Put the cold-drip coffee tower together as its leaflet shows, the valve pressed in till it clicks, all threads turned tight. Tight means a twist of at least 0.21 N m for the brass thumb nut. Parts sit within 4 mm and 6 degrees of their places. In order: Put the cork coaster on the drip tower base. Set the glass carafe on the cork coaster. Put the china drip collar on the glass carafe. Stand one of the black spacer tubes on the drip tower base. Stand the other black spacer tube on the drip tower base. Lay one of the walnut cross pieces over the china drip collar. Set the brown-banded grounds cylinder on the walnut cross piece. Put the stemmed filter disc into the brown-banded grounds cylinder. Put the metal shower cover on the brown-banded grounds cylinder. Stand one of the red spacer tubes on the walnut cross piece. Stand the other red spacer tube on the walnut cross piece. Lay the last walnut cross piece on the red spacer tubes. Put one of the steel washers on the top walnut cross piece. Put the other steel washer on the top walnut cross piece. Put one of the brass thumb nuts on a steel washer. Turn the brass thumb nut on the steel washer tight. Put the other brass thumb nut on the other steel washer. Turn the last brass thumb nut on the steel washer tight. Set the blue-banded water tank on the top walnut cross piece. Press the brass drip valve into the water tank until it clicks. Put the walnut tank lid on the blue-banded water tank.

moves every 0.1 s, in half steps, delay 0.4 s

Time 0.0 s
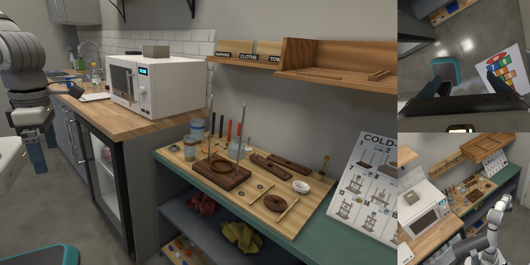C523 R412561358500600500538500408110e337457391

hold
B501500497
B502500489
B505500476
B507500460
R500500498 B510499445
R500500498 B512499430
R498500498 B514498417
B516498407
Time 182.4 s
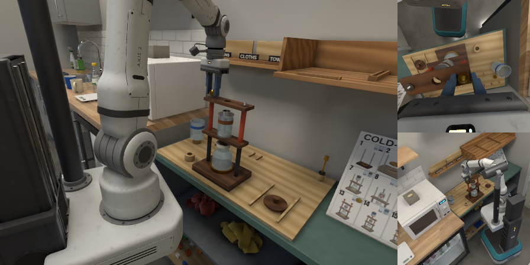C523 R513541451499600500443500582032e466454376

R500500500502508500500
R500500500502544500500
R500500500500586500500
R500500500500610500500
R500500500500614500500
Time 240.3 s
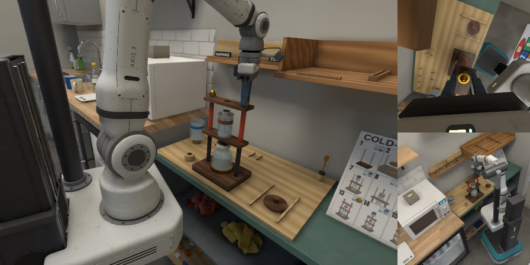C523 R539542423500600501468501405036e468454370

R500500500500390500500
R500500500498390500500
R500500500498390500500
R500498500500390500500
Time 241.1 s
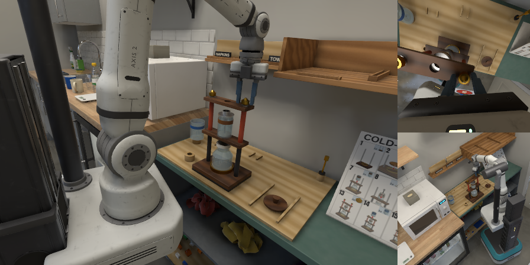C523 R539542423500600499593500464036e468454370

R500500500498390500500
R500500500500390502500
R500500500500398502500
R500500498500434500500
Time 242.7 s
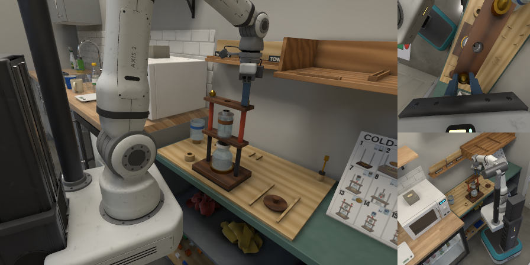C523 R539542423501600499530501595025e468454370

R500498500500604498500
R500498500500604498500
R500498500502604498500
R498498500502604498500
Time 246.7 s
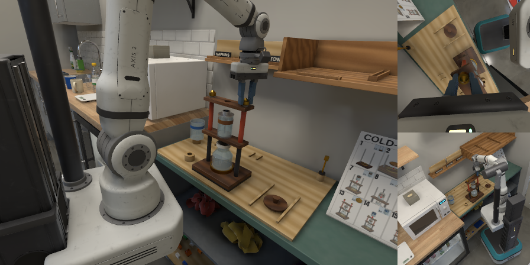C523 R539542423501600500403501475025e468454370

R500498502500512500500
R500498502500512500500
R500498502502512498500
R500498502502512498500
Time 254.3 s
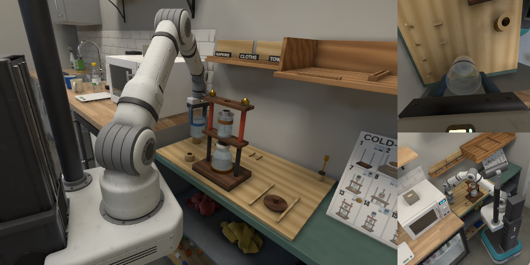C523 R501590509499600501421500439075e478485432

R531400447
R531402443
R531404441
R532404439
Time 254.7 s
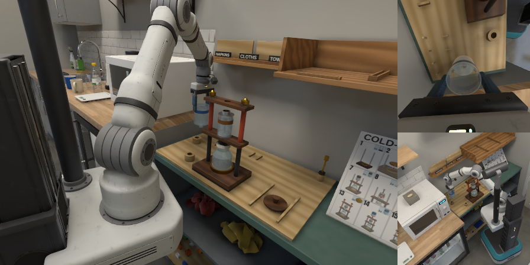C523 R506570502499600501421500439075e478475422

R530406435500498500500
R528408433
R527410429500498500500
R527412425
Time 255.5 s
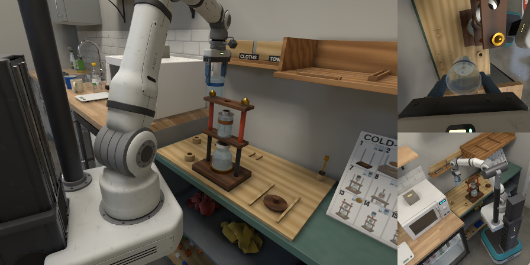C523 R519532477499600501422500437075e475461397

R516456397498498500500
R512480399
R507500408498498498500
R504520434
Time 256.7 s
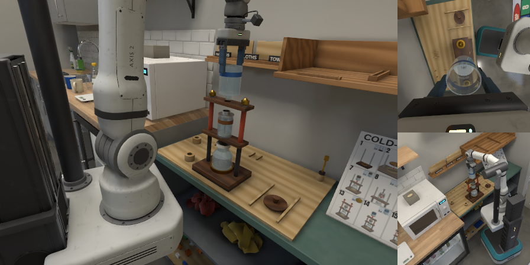C523 R527518437500600500423500436075e463453369

R500500500
R498506500500502502500
R498510500
R500510500
R500510500
R500510500
R500510500
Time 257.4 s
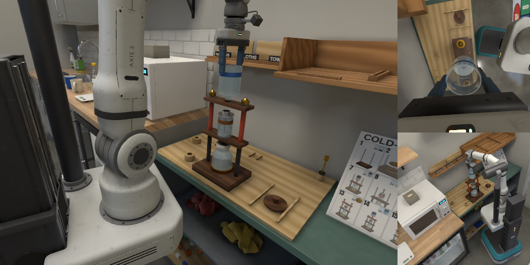C523 R526519437499600500423500436075e463453369

R500510500
R500510500
R500510500
R500510500
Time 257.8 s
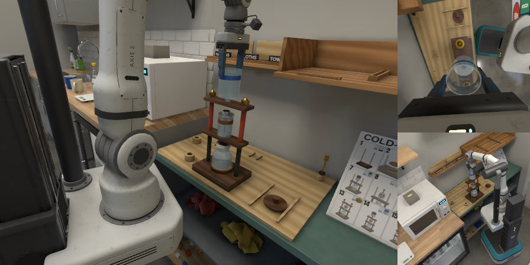C523 R526521437499600500423499436075e464453369

R500510500
R498508500
hold
hold
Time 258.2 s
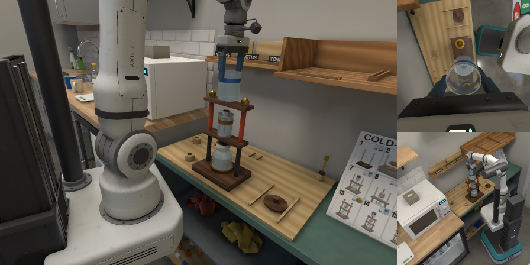C523 R526524437499600500423499436075e464453369

hold
hold
R500500500500500500512
hold
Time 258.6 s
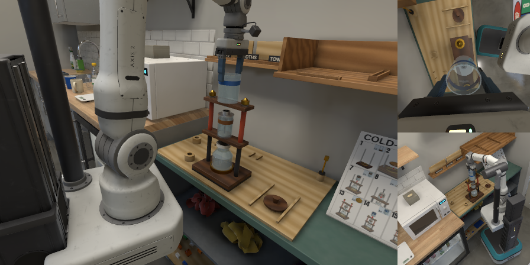C523 R526525437499600500423499436075e464453369

hold
hold
hold
hold
hold
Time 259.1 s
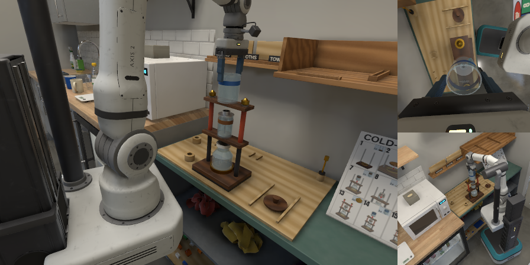C523 R526525437499600500423499436087e464453369

hold
R500474500500498500500
R506448499498494498480
R531436498495484493500
R557448499489476491460
R576474507485470488468
R578500518486468486462
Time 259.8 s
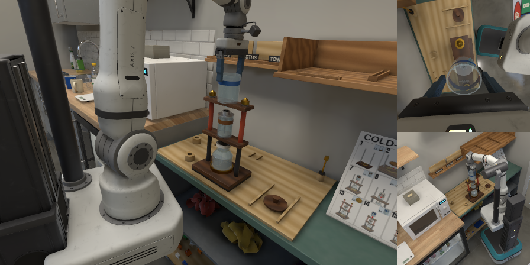C523 R526522437499600500423499436087e464453369

R570522523488468484500
R561536528488468482500
R555548531490468483500
R550552534490468483500
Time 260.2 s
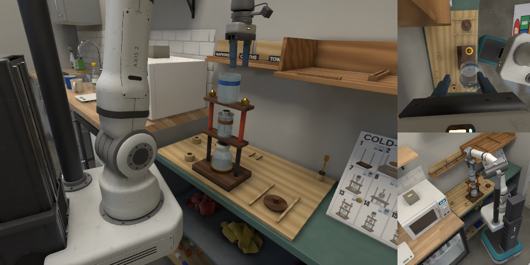C523 R536514438505600495433499426060e468454373

R550554536492470481500
R550552538494472481500
R546542534496476485500
R543528527497482490500
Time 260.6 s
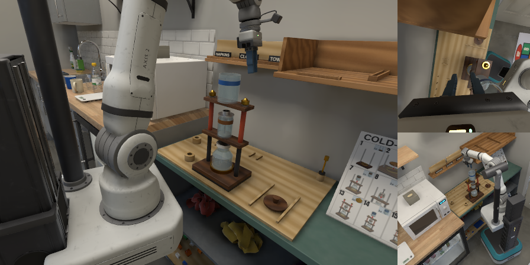C523 R549520443518598489452499413031e475456381

R528514516499490494500
hold
R500500500500498498500
hold
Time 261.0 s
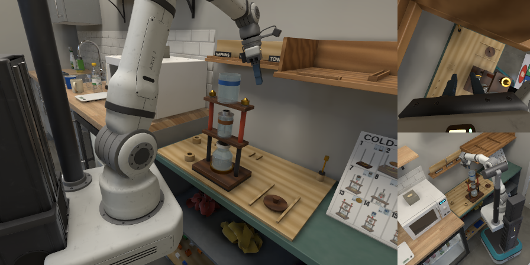C523 R558530451531594489469499405031e479459388

hold
hold
R500498500
Re500508500
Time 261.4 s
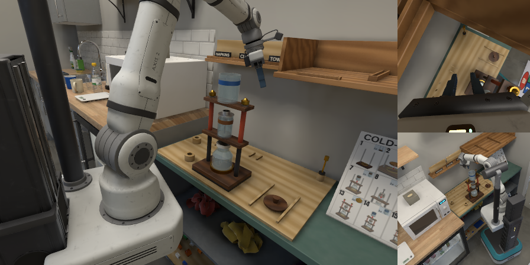C523 R562532453534594490474499403031e481460390

hold
Re498516498
Re498520498
Re498526498
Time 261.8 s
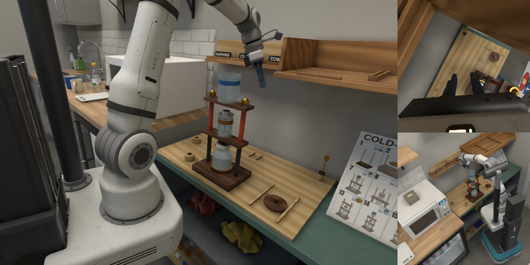C523 R562532453534593490474500403031e481460389

Re498526498
Re498528498
R500498500e498532498
Re498536498
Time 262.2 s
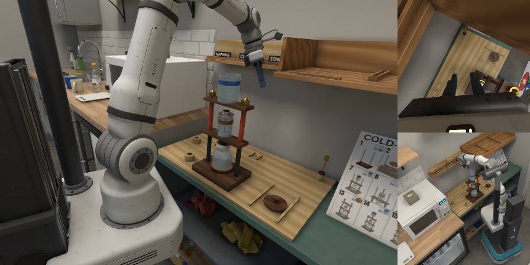C523 R562532453534593490474500403031e481463389

Re498538498
R498498498e498540498
Re500542500
Re500546500
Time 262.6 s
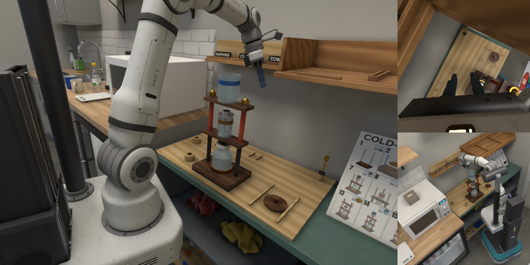C523 R562532453534593491474500403031e480470388

R500500500e502548502
Re504548502
Re503548504
Re503548504
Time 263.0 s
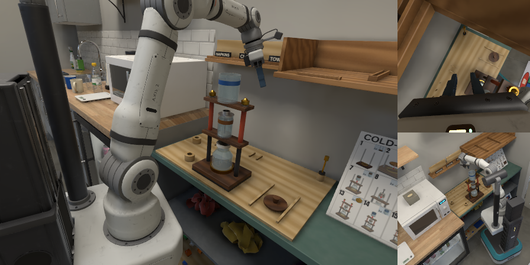C523 R562532453534593490474500403031e480478388

Re505548507
Re505548507
Re507548507
Re507548509
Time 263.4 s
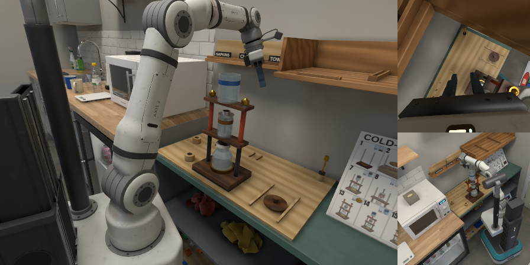C523 R562532453534593491474500403031e480488389

Re509548509
Re509550509
Re511552511
Re512554514
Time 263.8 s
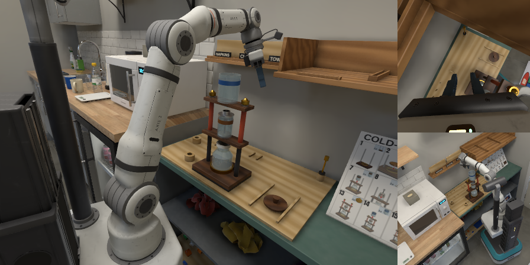C523 R562532453534593490474500403031e481495390

R500502500e514554516
Re514556516
Re516554518
Re516548518
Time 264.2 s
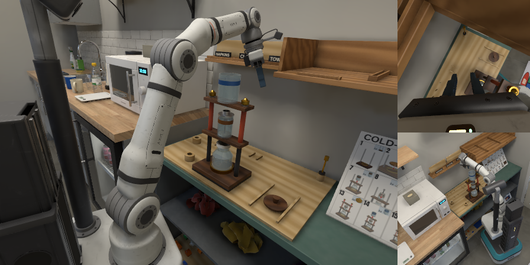C523 R562532453534593490474500403031e483508392

Re514540516
R498500498e512534514
Re511530511
hold
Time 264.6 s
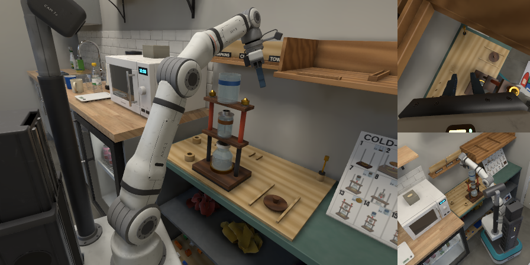C523 R562532453534593490474500403031e486516395

R500502500e509520509
Re507516509
hold
R500500500
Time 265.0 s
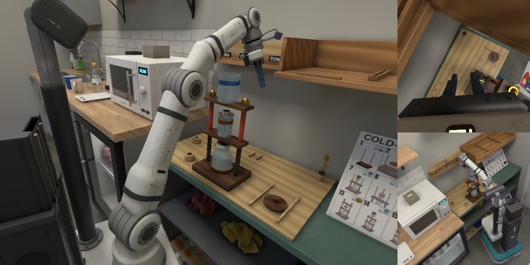C523 R562532453535593490474500403031e488524398

hold
hold
R495498473
R491496442
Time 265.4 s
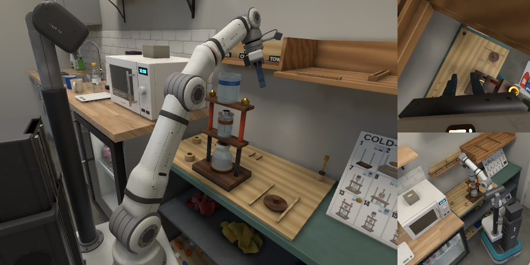C523 R562532453534593490474499403031e489527399

R483492411500498498500
R478494403499494494500
R476498396497488488500
R475500392496482485500
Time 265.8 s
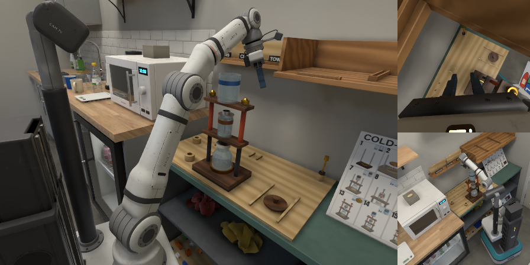C523 R561532450534593490474499403031e488526397

R477510394496478483500
R478520397498478484500
R482534401498476484500
R487548410498474486500
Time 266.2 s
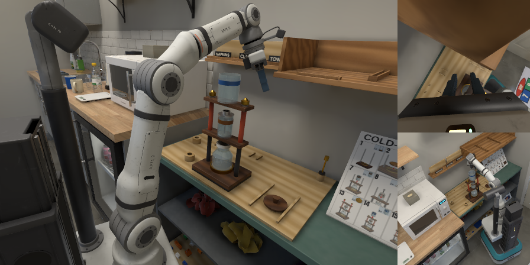C523 R558531430540591492480500402031e475517379

R495566423499474488500
R505580438501472488500
R517594460501470490500
R529600479501470492500
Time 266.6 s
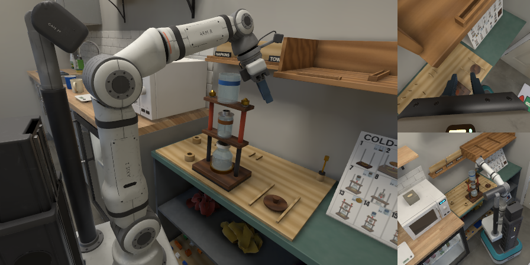C523 R554536409551586498496500400031e454514360

R538600499501470494500
R547598514500468496500
R551592526500466498500
R558588533500466500500
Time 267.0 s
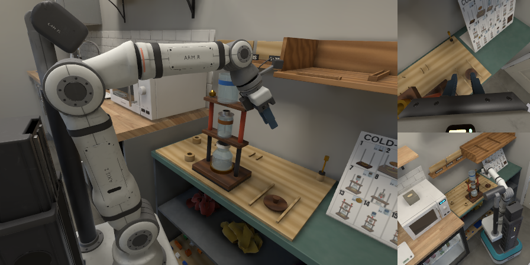C523 R557556398557581512519501402031e438516354

R564582540498466502500
R567576544498466504500
R573566547497466506500
R577560548497466506500
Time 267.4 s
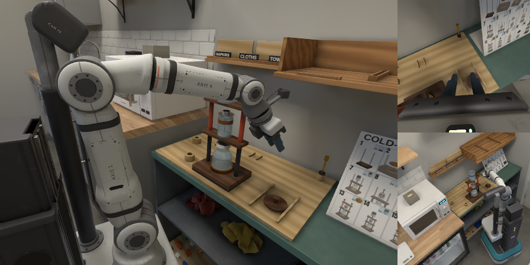C523 R567574402554580525541501409031e447514359

R583552550495468507500
R585542549493468507500
R591528547493468507500
R596518542493472507500
